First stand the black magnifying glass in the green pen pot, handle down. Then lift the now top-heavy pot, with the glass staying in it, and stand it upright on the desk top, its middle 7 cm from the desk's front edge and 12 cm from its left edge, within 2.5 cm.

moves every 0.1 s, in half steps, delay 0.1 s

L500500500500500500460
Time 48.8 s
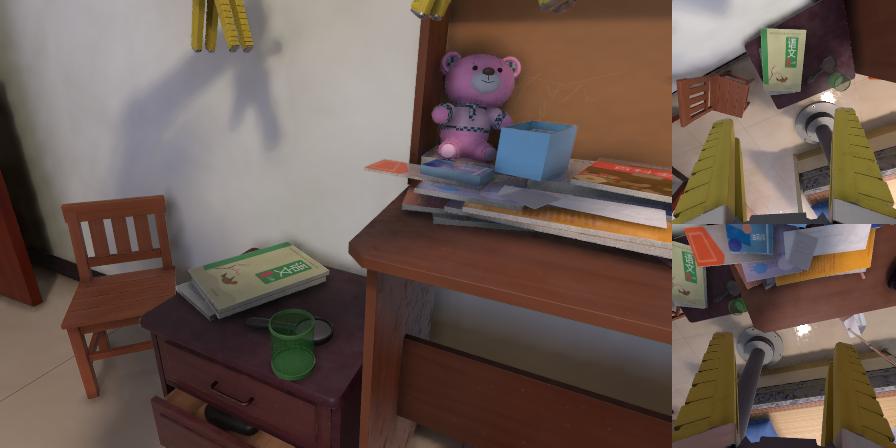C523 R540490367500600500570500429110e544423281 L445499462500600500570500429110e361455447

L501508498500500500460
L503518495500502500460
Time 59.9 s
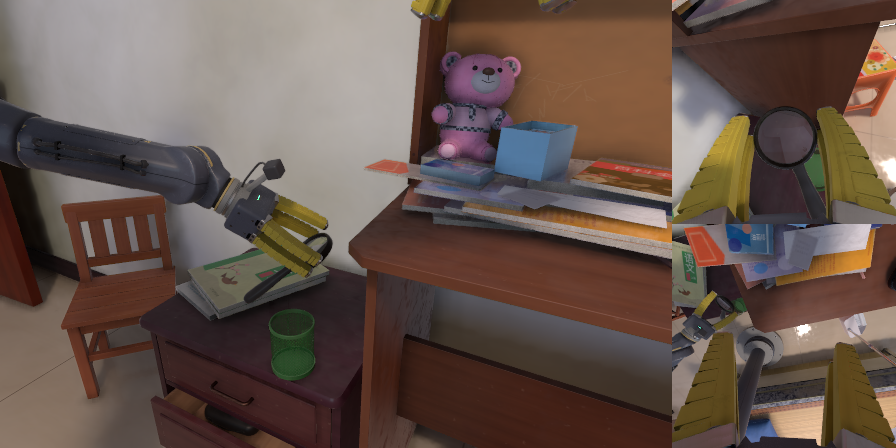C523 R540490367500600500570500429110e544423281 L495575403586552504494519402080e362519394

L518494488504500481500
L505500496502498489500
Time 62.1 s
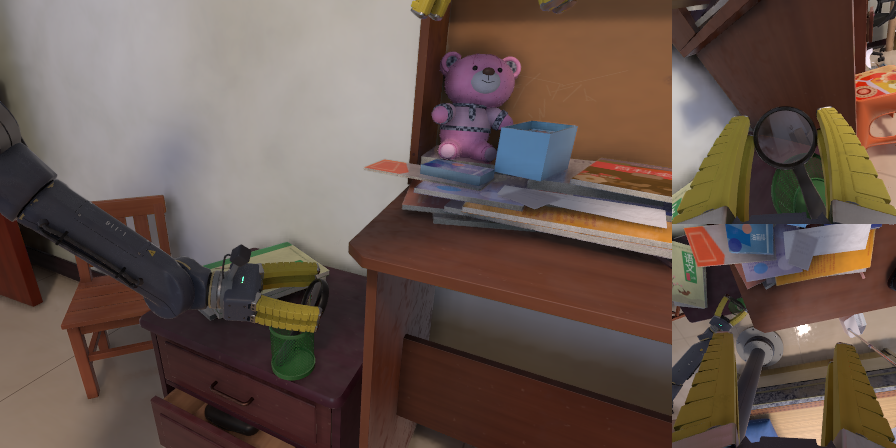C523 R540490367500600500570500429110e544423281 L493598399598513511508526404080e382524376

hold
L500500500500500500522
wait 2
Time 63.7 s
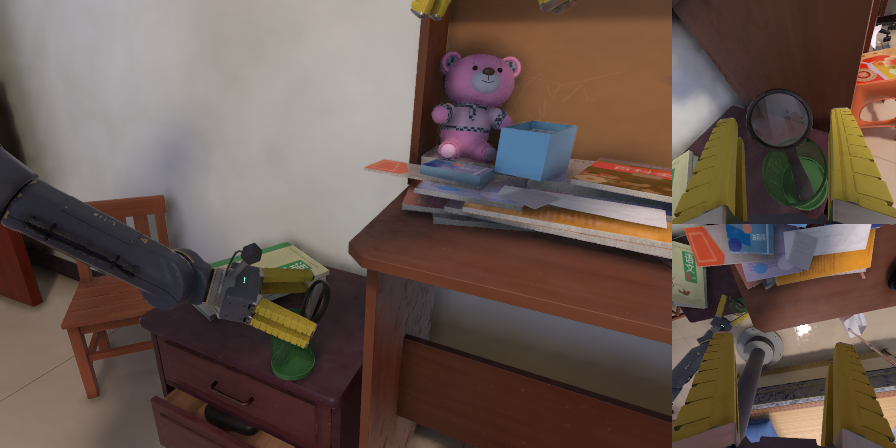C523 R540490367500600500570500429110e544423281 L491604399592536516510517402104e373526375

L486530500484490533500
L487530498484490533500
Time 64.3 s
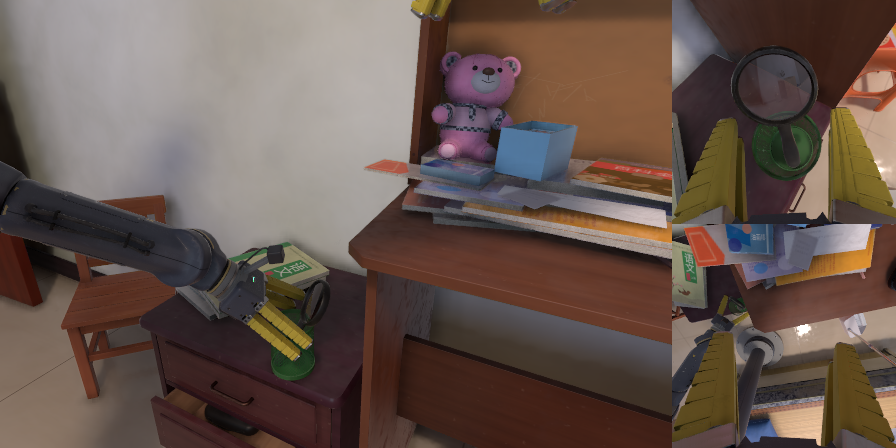C523 R540490367500600500570500429110e544423281 L486613398572568516518505402104e373528367

L491516499492494519500
L496510499495496511500
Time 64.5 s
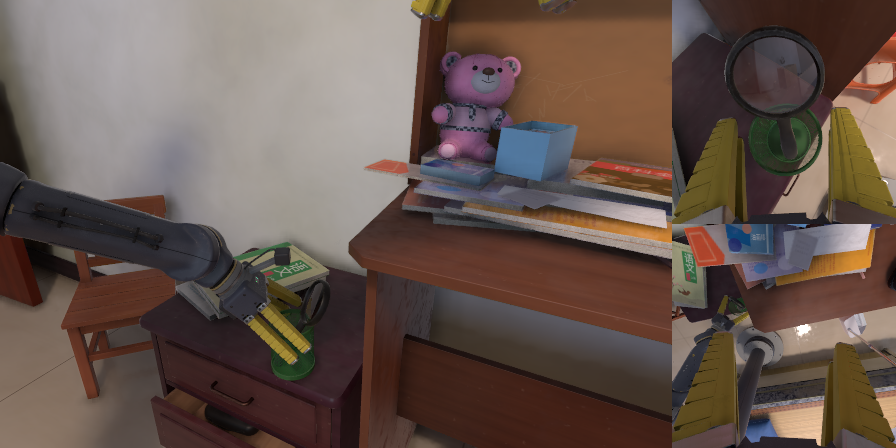C523 R540490367500600500570500429110e544423281 L484616398565575515521501402104e376528365

L499506502498498506500
hold
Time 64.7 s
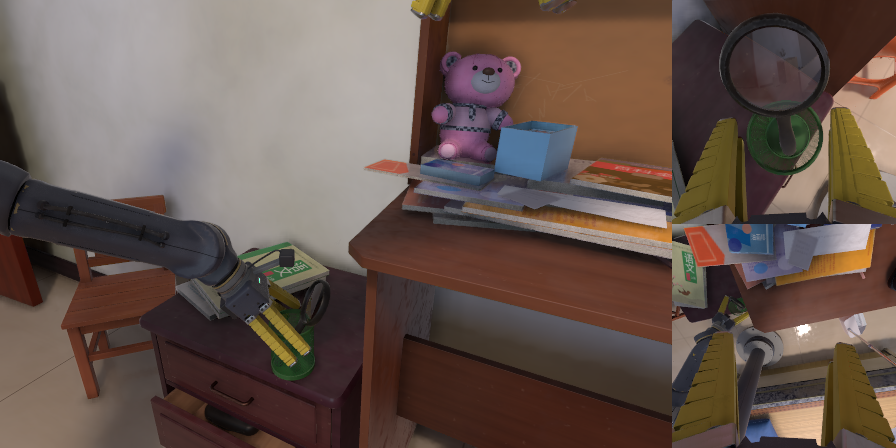C523 R540490367500600500570500429110e544423281 L484617398561578514522500402104e378528364

hold
hold
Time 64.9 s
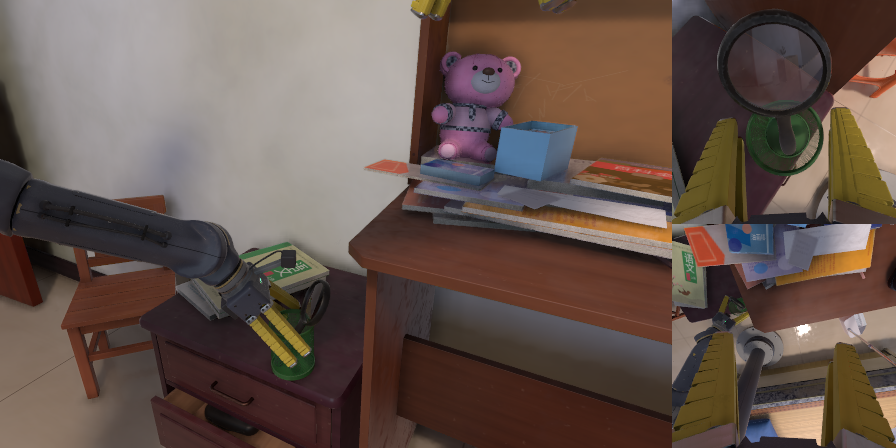C523 R540490367500600500570500429110e544423281 L484617398560579514522500402104e378528364

L500500500500500500469
hold
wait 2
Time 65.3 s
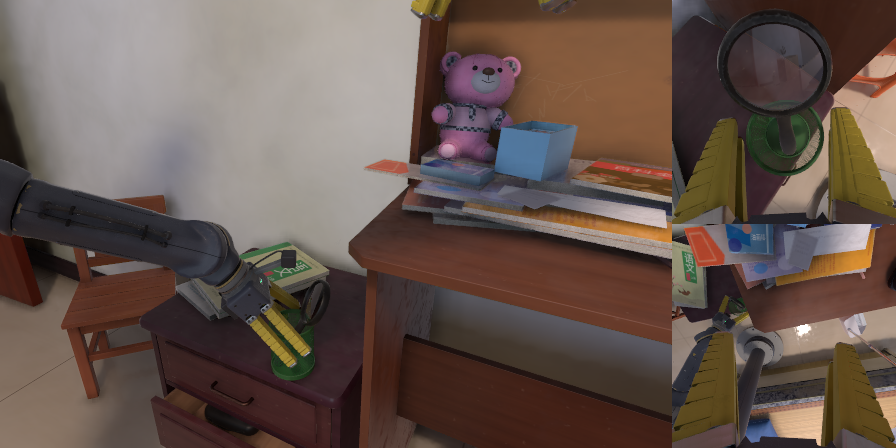C523 R540490367500600500570500429110e544423281 L484617398560579514522500403104e378528364

hold
hold
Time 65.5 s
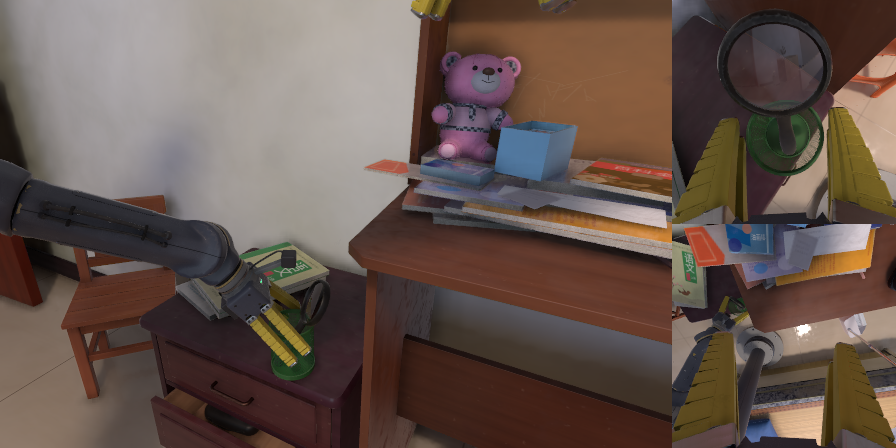C523 R540490367500600500570500429110e544423281 L484617398560579514522500403096e378528364

hold
hold
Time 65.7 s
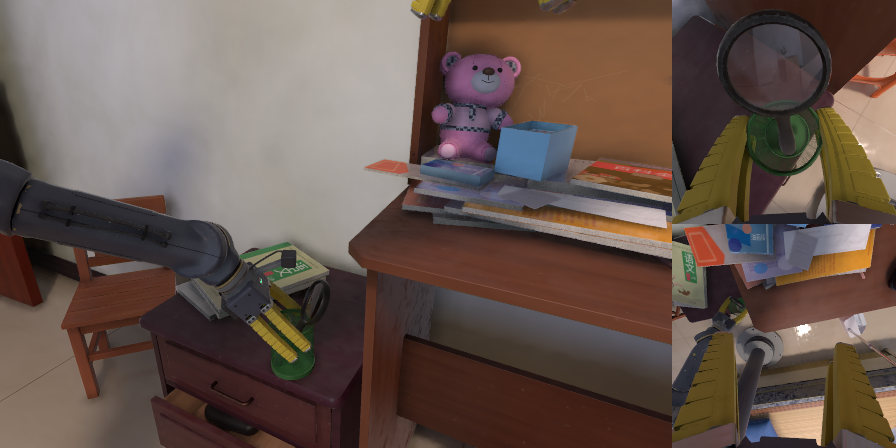C523 R540490367500600500570500429110e544423281 L484617398560579514522500403076e378528364

hold
L500498500500500500494
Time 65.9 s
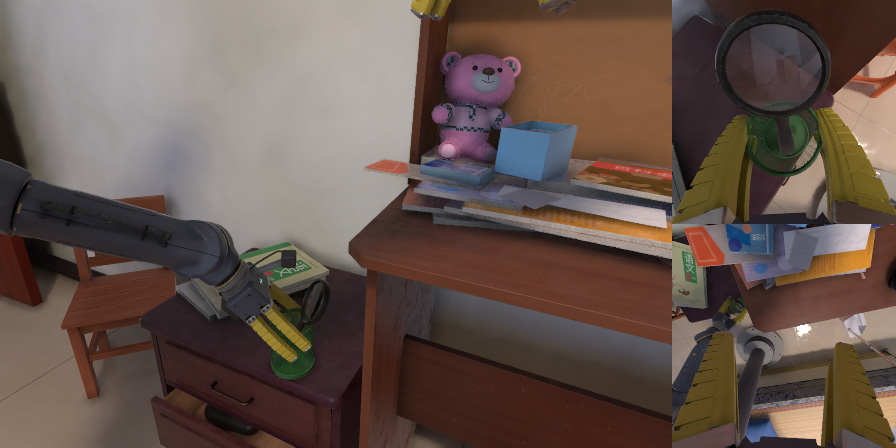C523 R540490367500600500570500429110e544423281 L484617398560579514522500403075e378528364

hold
hold
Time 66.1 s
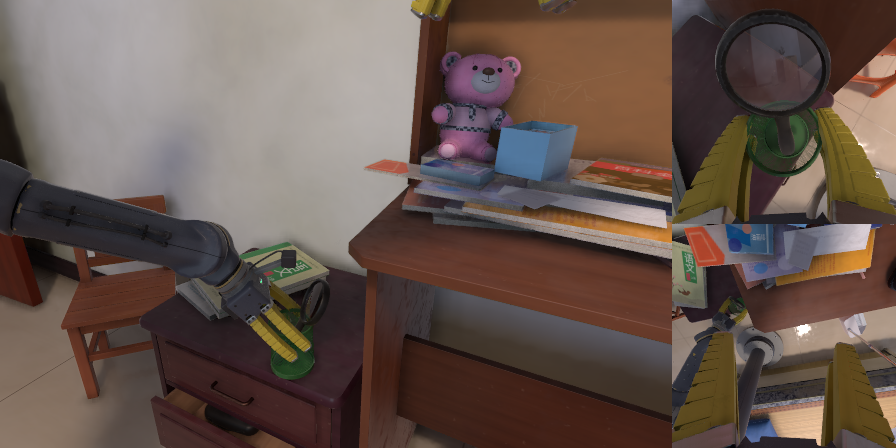C523 R540490367500600500570500429110e544423281 L484617398560579514522500403075e378528364

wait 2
L500500500
hold
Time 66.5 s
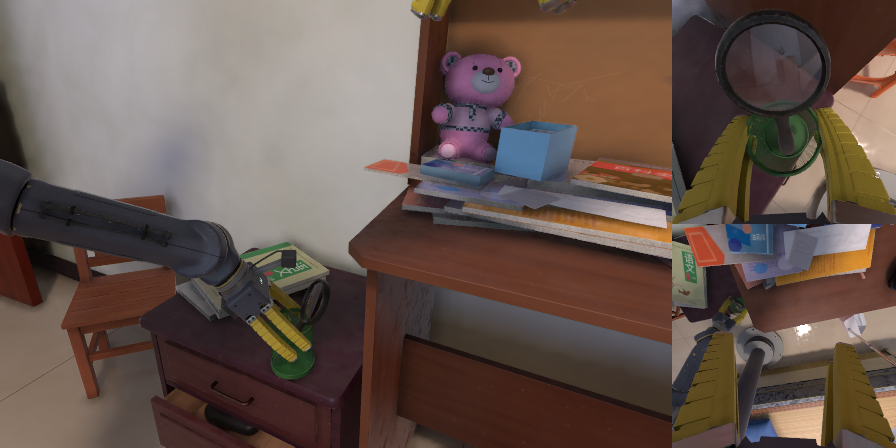C523 R540490367500600500570500429110e544423281 L484617398560579514522500403075e378528364

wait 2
R500496500 L500490500
R503492499 L500480500
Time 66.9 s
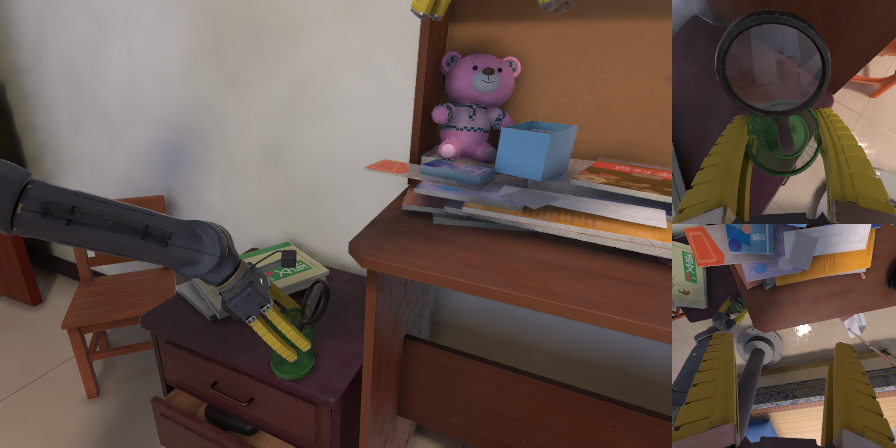C523 R540490367500600500570500429110e544423281 L484617398560579514522500403075e378528364

R504484498 L500462500
R504480498 L500444500
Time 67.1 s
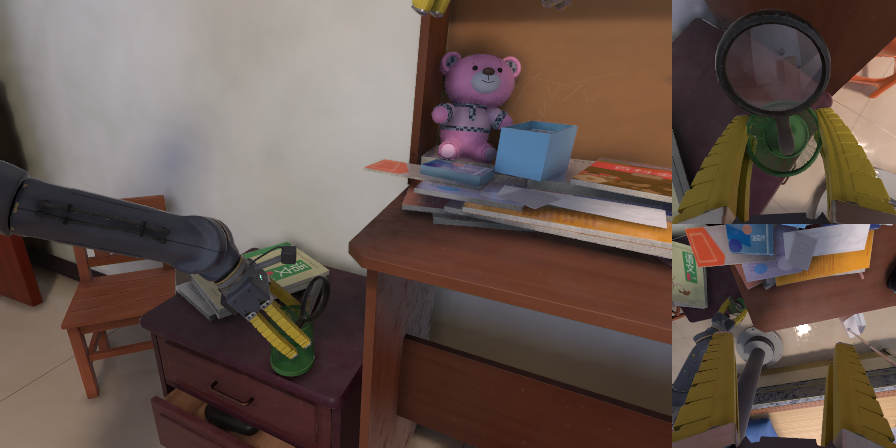C523 R540489367500600500570500429110e544423281 L484615398560579514522500403075e377528363

R504476498 L500424500500498500500
R505474496 L498410499
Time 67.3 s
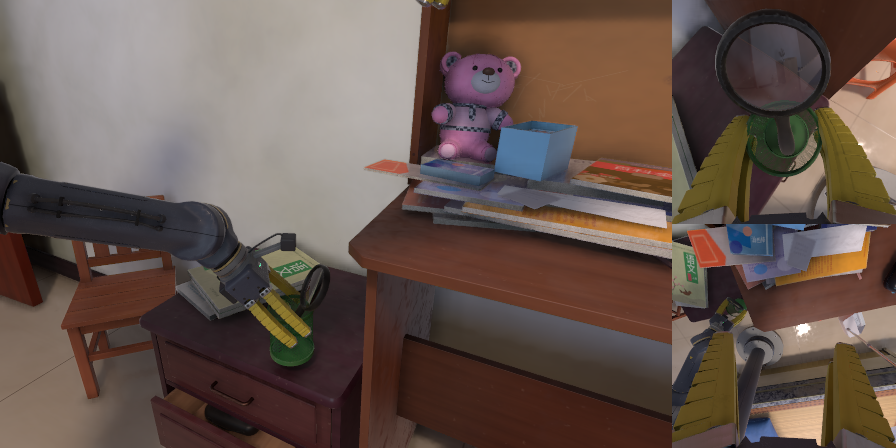C523 R541487367500600500570500429110e544421281 L484608398560579514522500403075e374529362

R508474496 L501398498500496500500
R505478496 L499392497500496500500
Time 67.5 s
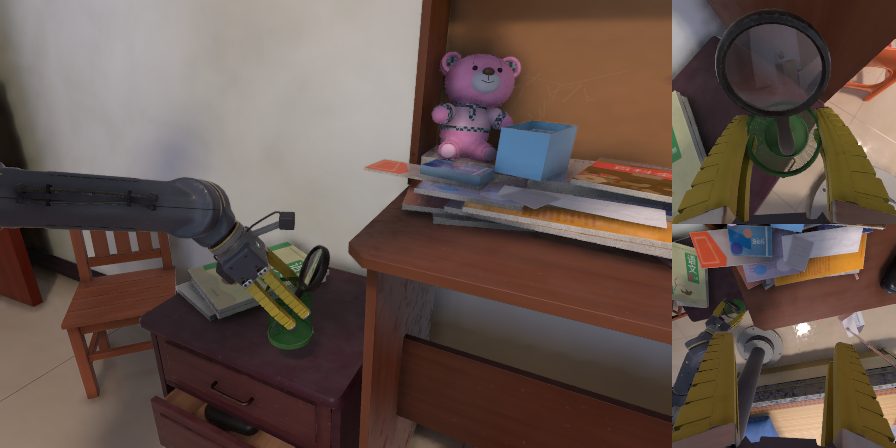C523 R541484367500600500570500429110e544420281 L484598398559579515523500403075e371530360

R504484498 L501390498501494498500
R503488499 L501390498501494498500
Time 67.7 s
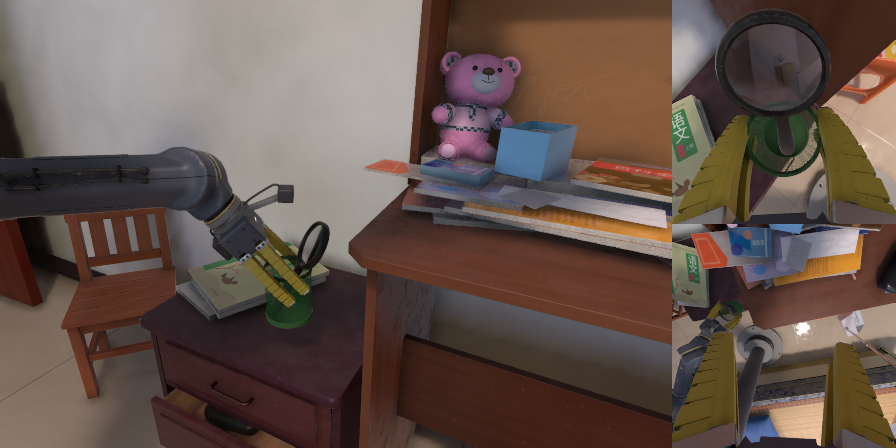C523 R542482366500600500570500429110e545418280 L483586398559579516525500403075e369531358

L501390498498494499500
L501390496498494499500
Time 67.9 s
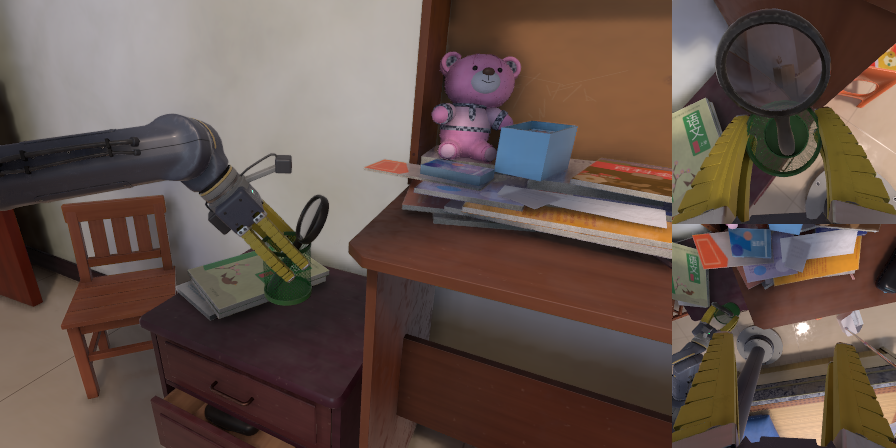C523 R542481366500600500570500429110e544417280 L483575398559579517527501404075e368531355

L502390497500494500500
L505390496
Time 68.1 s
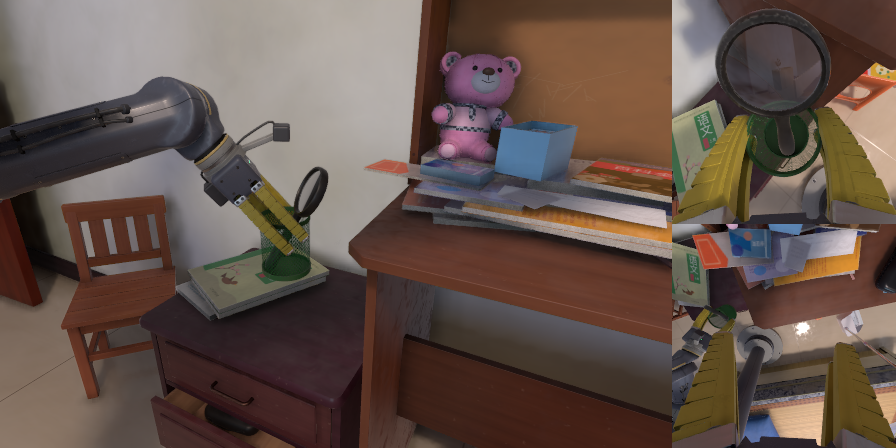C523 R542481366500600500570500429110e544417280 L483563397559579518530500404075e370531353

L513392492500496500500
L523396484500494500500
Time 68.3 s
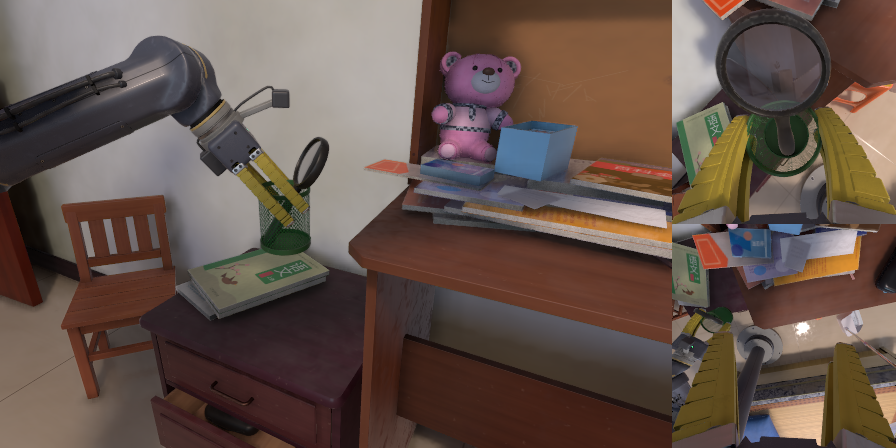C523 R542481366500600500570500429110e544417280 L483551397558579519531500405075e373531351

L541404475500494500500
L559414468500494500500e576480499
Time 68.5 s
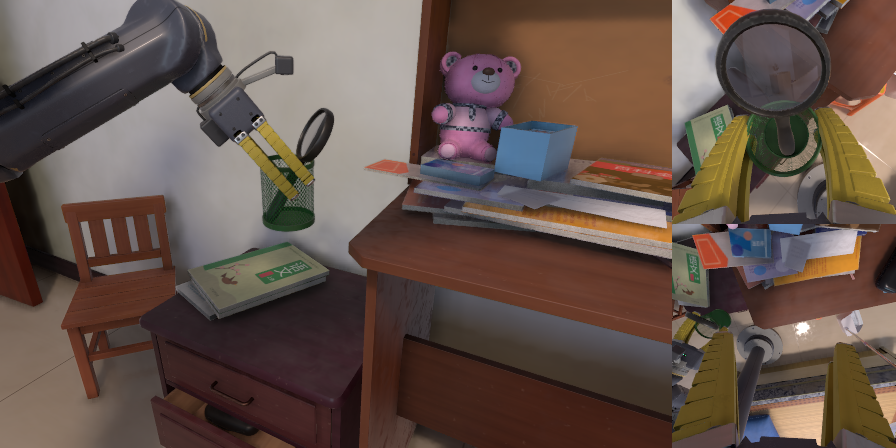C523 R542481366500600500570500429110e544417280 L486541395558579521533500406075e379530348

L576432457500494500500e564478537
L585452451500496500500e559474555
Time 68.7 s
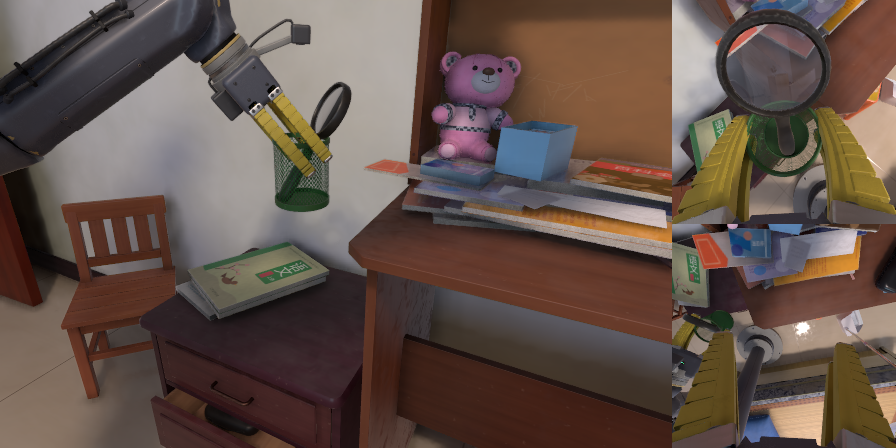C523 R542481366500600500570500429110e544417280 L493532391557579522536500407075e388528347

L591472449500496500500e559472555
L592486447498496499500e561468545
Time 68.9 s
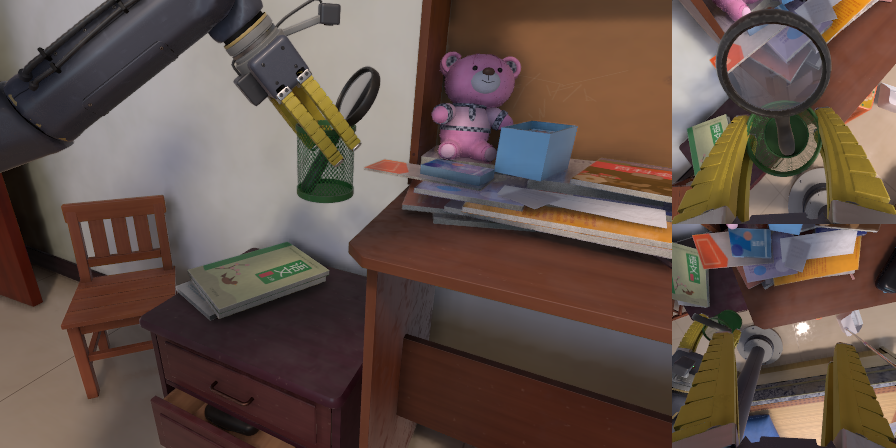C523 R542481366500600500570500429110e544417280 L502528386557579523537501407075e394525353

L595494447499496497500e566464528
L595498447499496497500e568462521
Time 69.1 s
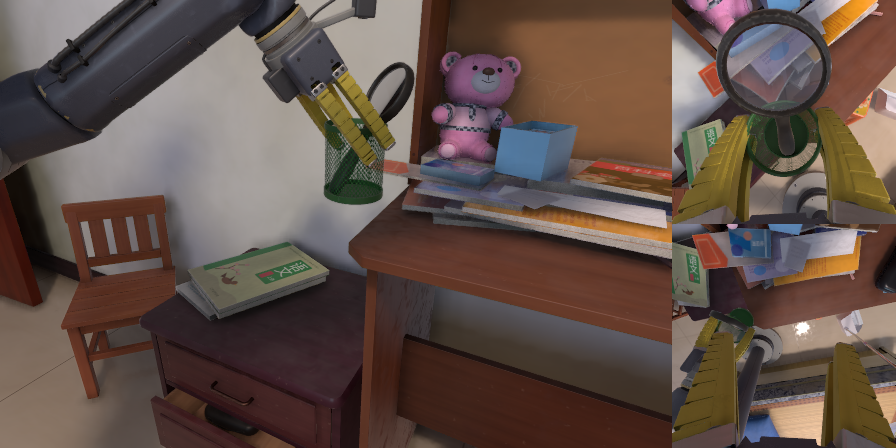C523 R542481366500600500570500429110e544417280 L512527381556579525539501408075e401522358

L591506449e568458518
L582512452498500499500e561458520
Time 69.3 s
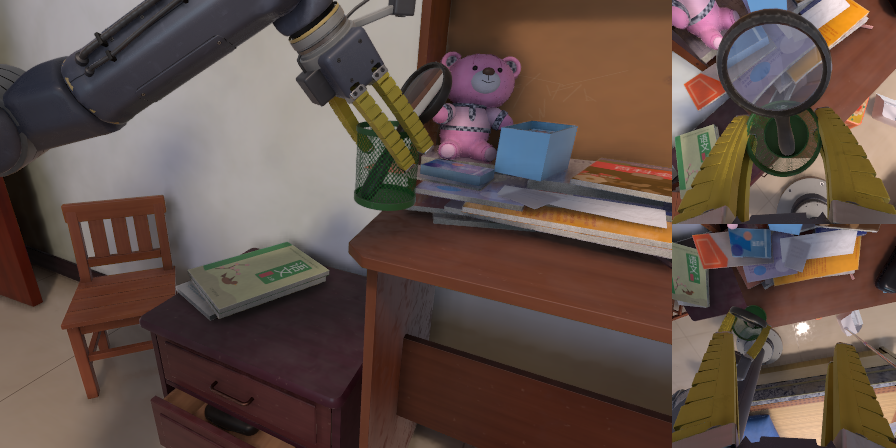C523 R542481366500600500570500429110e544417280 L522527375556579526541501409075e409517360

L565522462e546464525
L545530473e530476516
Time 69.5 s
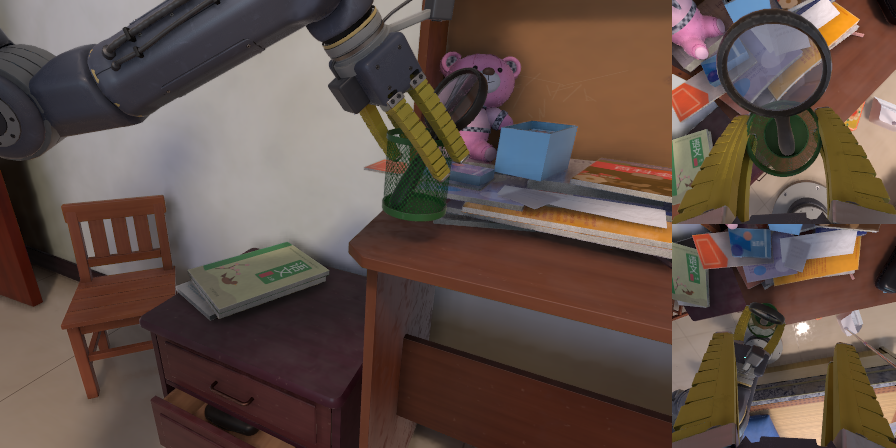C523 R542481366500600500570500429110e544417280 L531529370556579526541501409075e415513362

L525528485e513490506
L510520492
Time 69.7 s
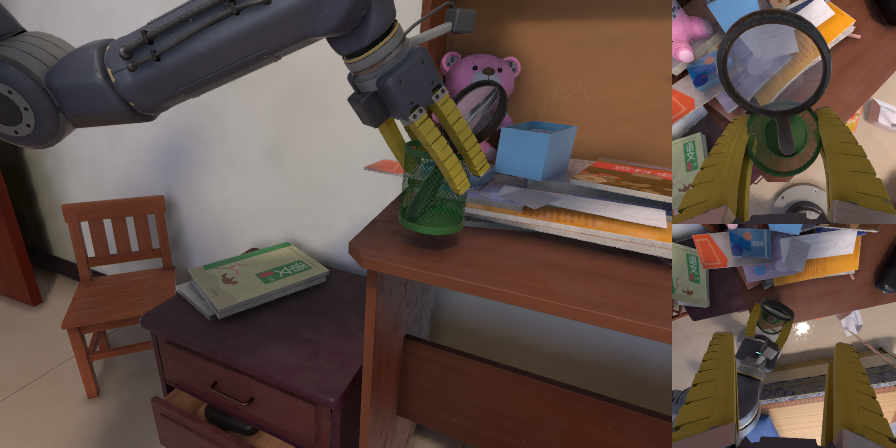C523 R542481366500600500570500429110e544417280 L535533368556579526541501409075e419510364

L502512497
L501506498500500500500
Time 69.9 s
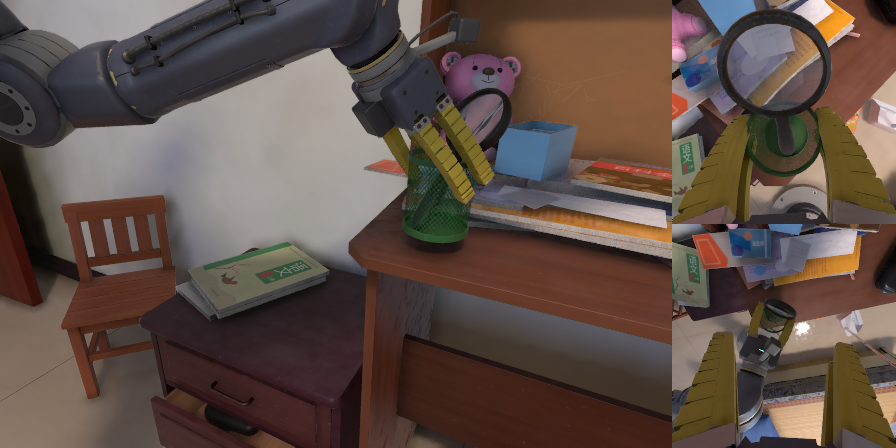C523 R542481366500600500570500429110e544417280 L535534368556579525541500409075e419510364

L500500500
hold
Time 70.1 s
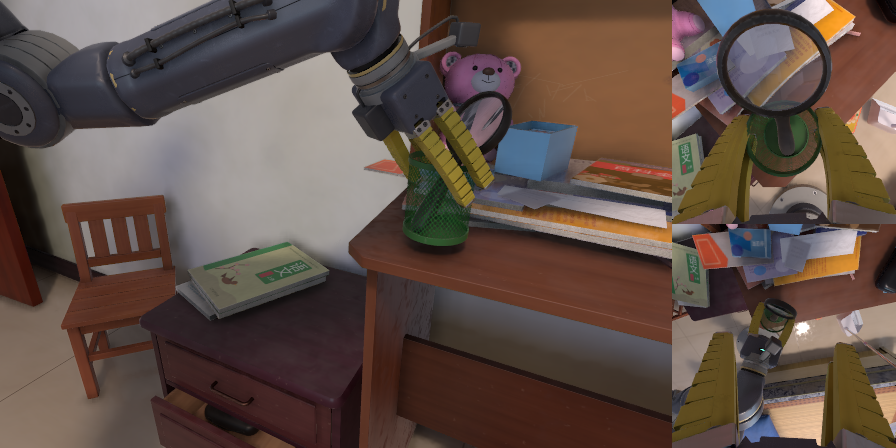C523 R542481366500600500570500429110e544417280 L535535367556579525541500409075e419510364

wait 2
L504506498
L505512496
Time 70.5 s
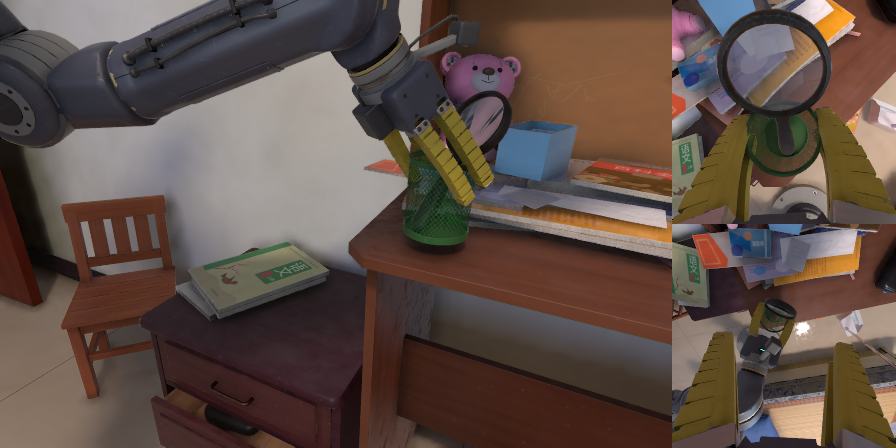C523 R542481366500600500570500429110e544417280 L535535367556579525541500409075e419510364

L505518496
L505520496
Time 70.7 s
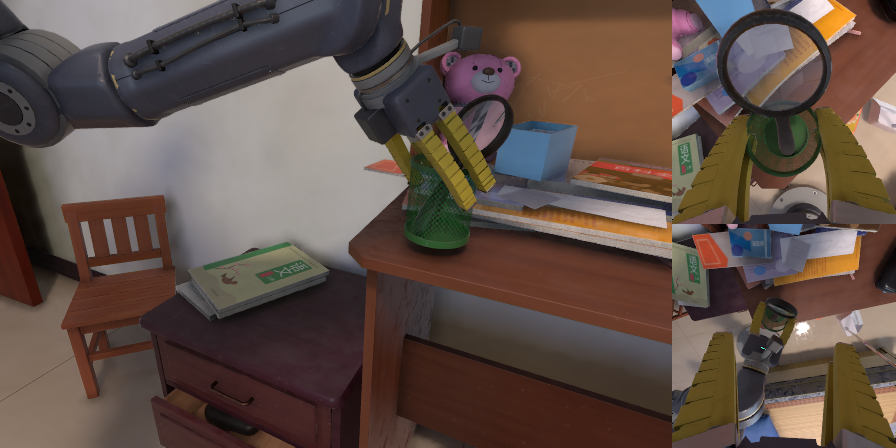C523 R542481366500600500570500429110e544417280 L536536367556579526541500409075e420510363

L504518498
L501512498
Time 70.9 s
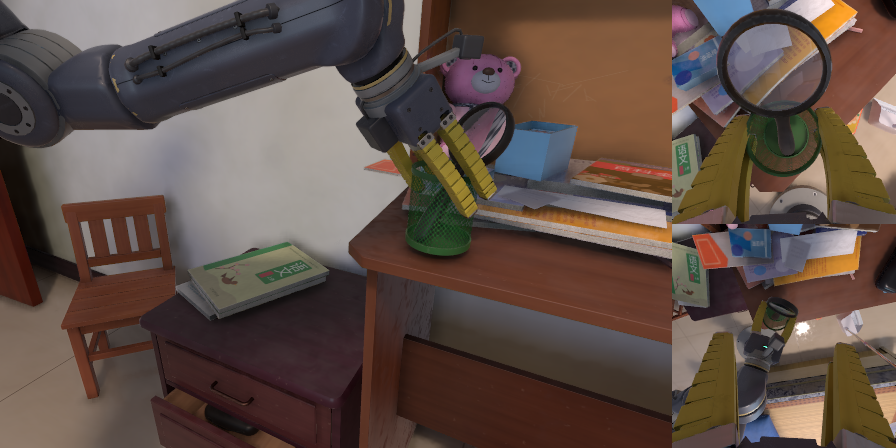C523 R542481366500600500570500429110e544417280 L536538367556579526541500409075e420510363

L500508500
L500506500
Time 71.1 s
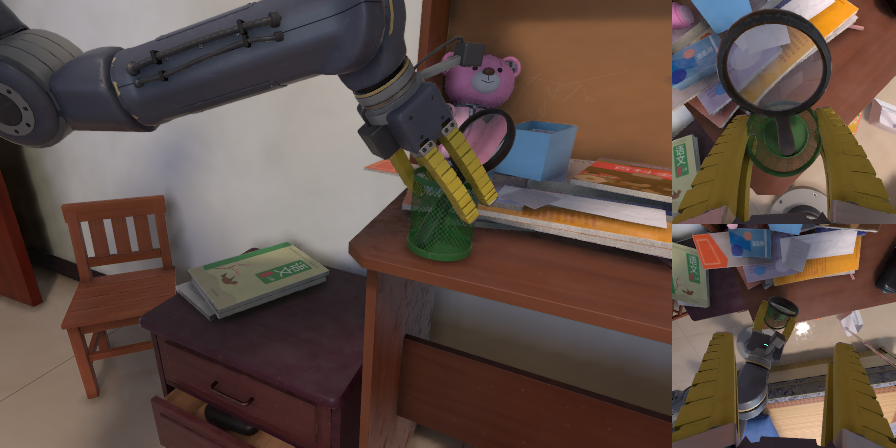C523 R542481366500600500570500429110e544417280 L537540367556579526541500409075e420510363

hold
hold
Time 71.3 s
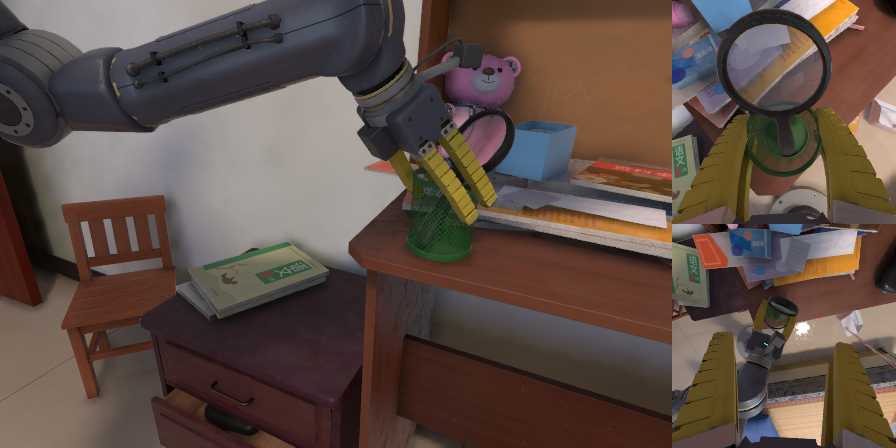C523 R542481366500600500570500429110e544417280 L537540367556579525541500409075e420510363

L498506499500500500533
hold
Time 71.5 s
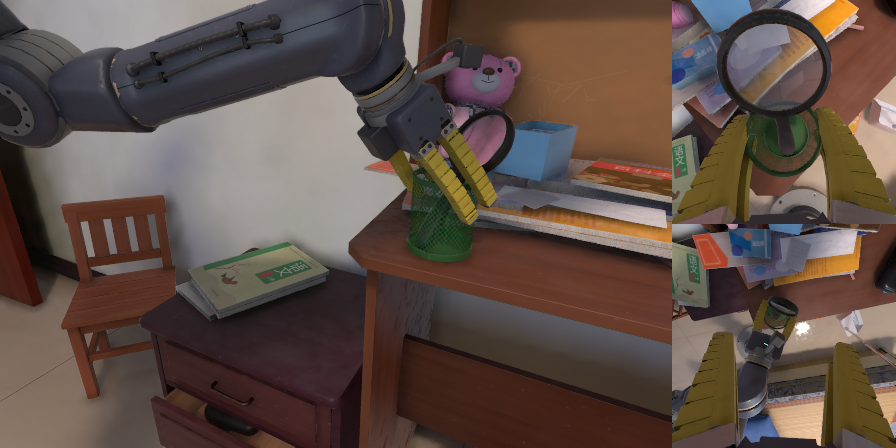C523 R542481366500600500570500429110e544417280 L537540367556579525541500409075e420510363

hold
hold
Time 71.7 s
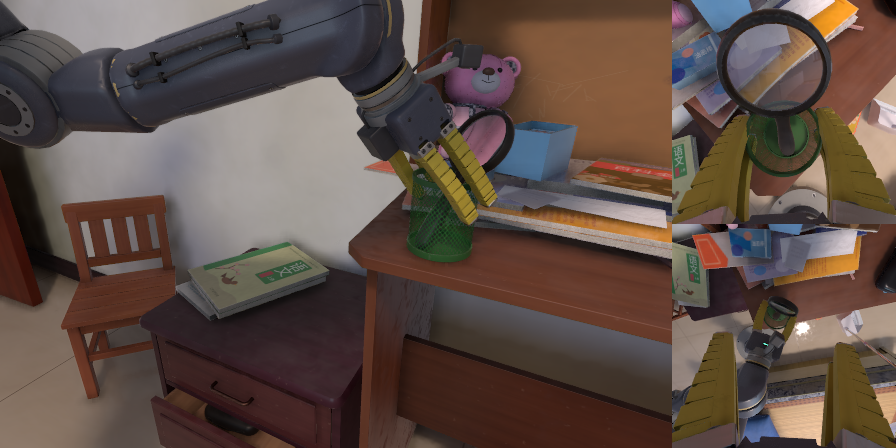C523 R542481366500600500570500429110e544417280 L537540367557579525541499409076e419510363

L500502500
hold
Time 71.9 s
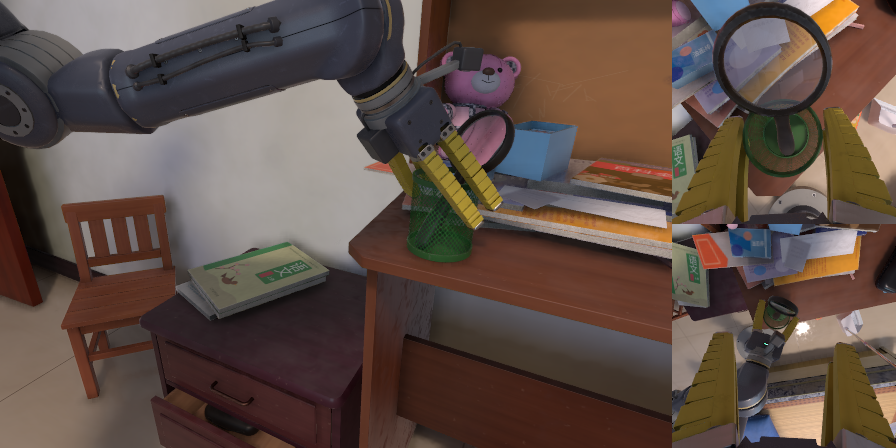C523 R542481366500600500570500429110e544417280 L537541367556579525541500409099e419510363

hold
hold
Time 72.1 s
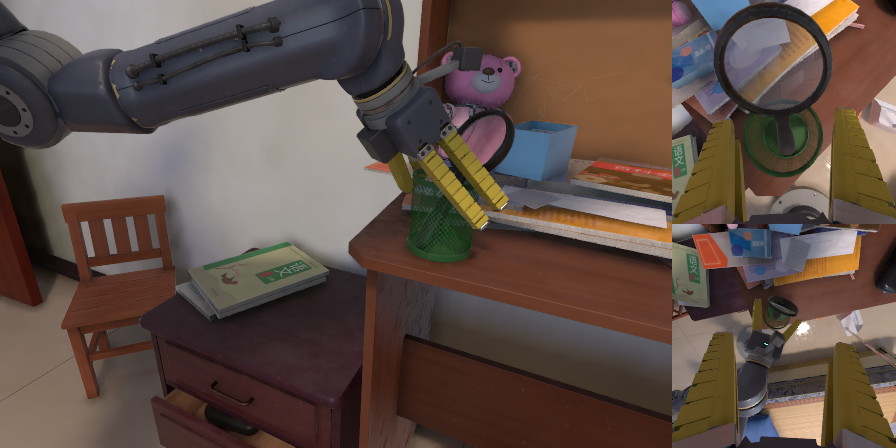C523 R542481366500600500570500429110e544417280 L537541367556579525541500409110e419510363

L498496499
L492488497
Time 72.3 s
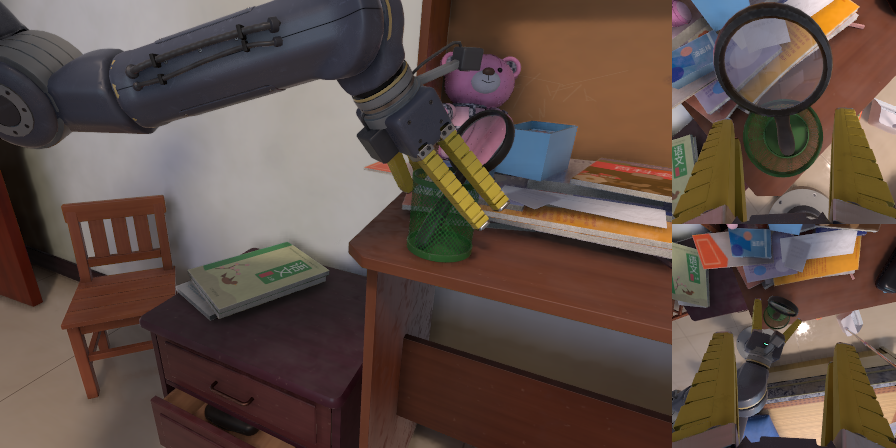C523 R542481366500600500570500429110e544417280 L537541367556579525541500409110e419510363

L483476493
L472466488
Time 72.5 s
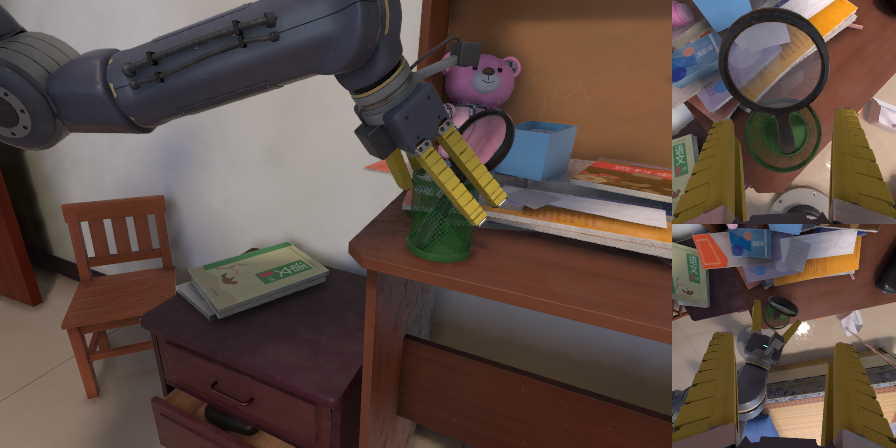C523 R542481366500600500570500429110e544417280 L536539366556579525541500409110e419510363

L464456482e482516487
L454446478e482512502
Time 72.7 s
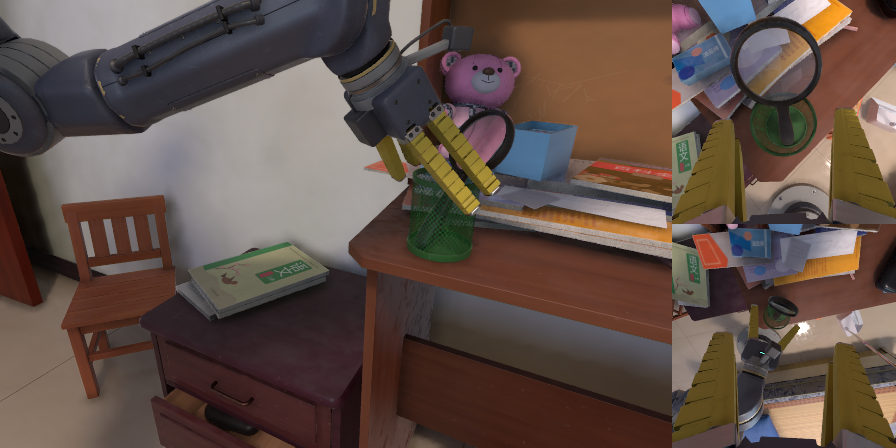C523 R542481366500600500570500429110e544417280 L532535365557579525541500409110e417512362

L450440478e484510506
L452442479e485510490
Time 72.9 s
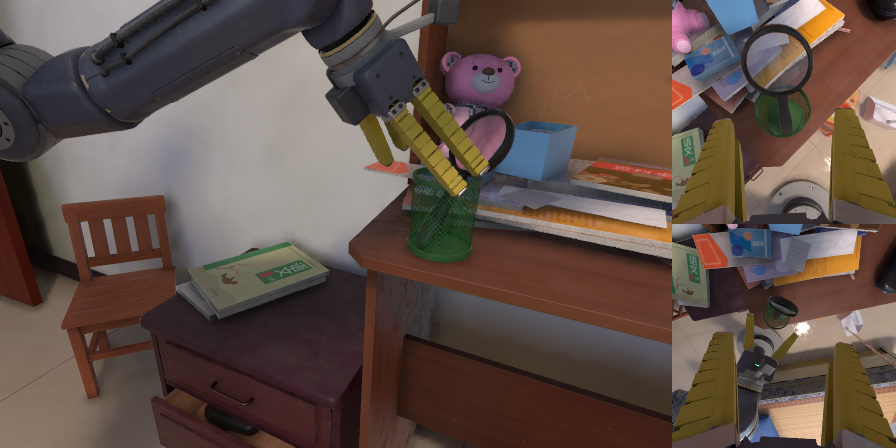C523 R542481366500600500570500429110e544417280 L527528362557578525541500409110e415513362

L461454483e491510482
L475468487e496504492
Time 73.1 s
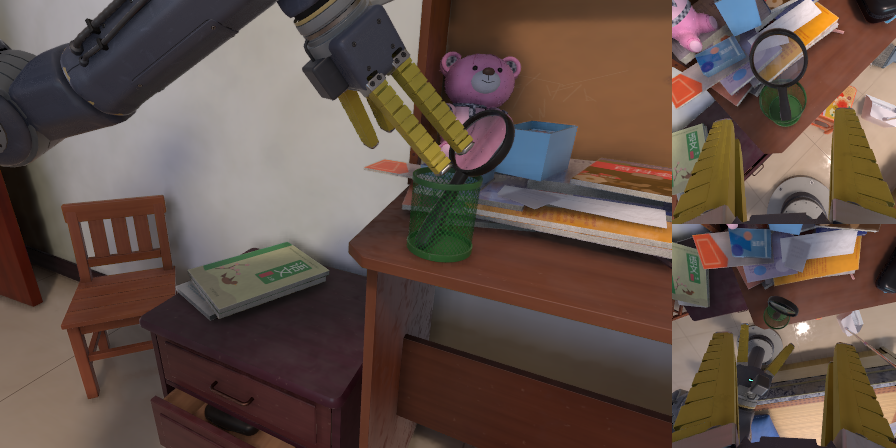C523 R542481366500600500570500429110e544417280 L522523360557578525541500409110e413514361

L485484494e501500503
hold
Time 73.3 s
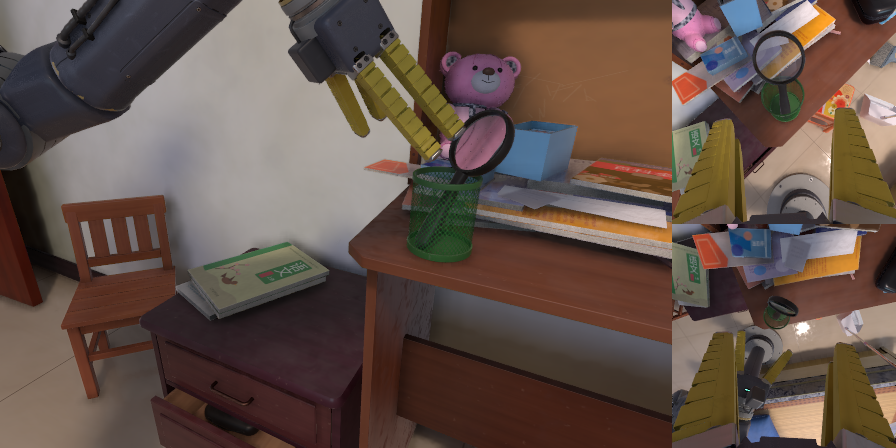C523 R542481366500600500570500429110e544417280 L520520359557578525541500409110e412515360

hold
hold
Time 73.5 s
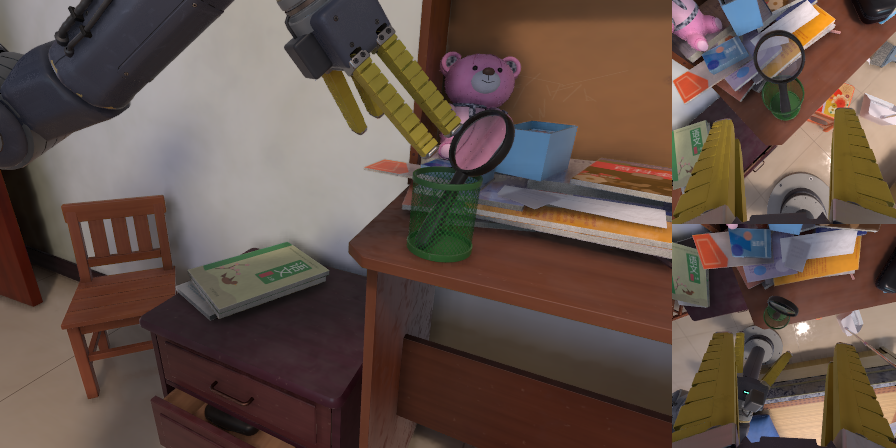C523 R542481366500600500570500429110e544417280 L519519359556579525541500409110e412515361

hold
hold
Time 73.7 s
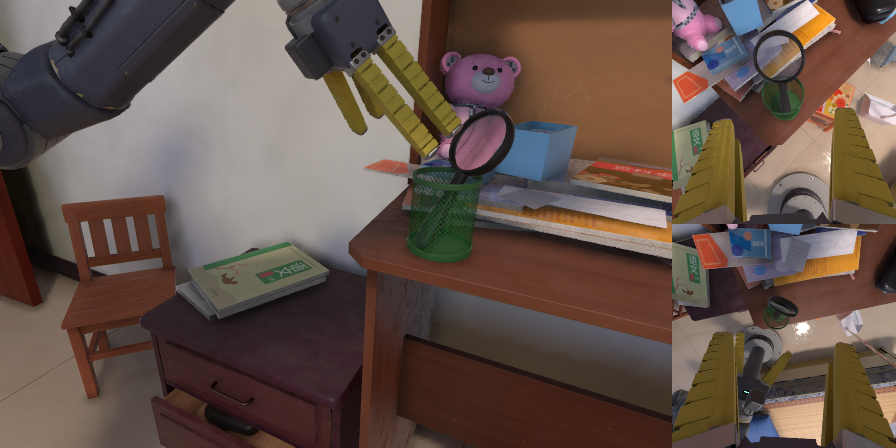C523 R542481366500600500570500429110e544417280 L519519359556579525541500409110e412515361

hold
hold
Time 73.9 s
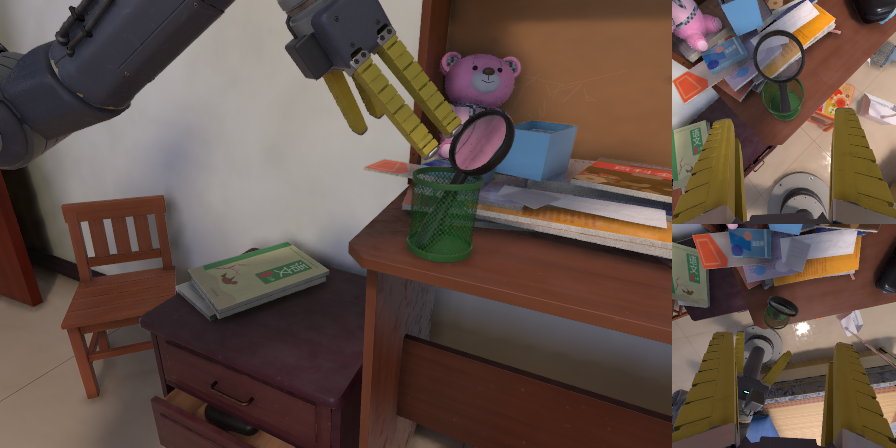C523 R542481366500600500570500429110e544417280 L519519359556579525541500409110e412515361

hold
hold
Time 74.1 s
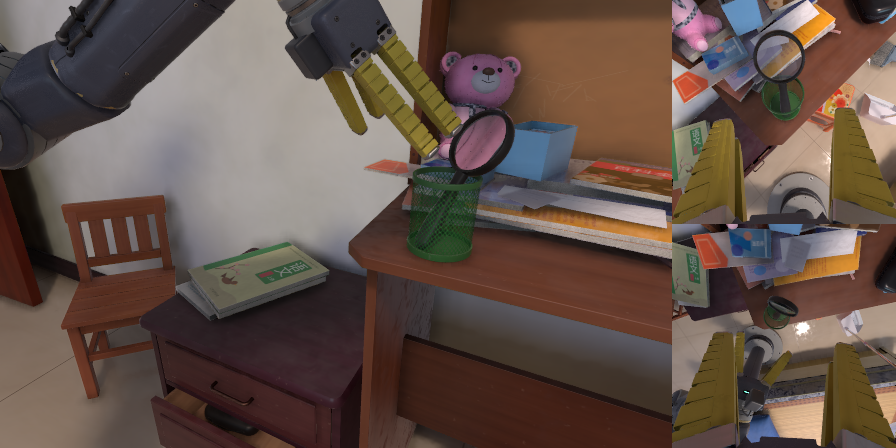C523 R542481366500600500570500429110e544417280 L519520359556579525541500409110e413515361

done
